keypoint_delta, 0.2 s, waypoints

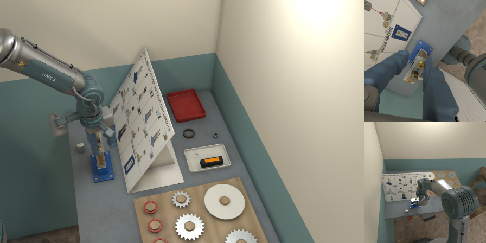R -227 996 797, -1 100 0, -84 -1 -53, 38. Base. Camera 1145, 3 73 68, 100 -4 0

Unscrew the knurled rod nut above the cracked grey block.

R485499520501501500501501500 B500500500
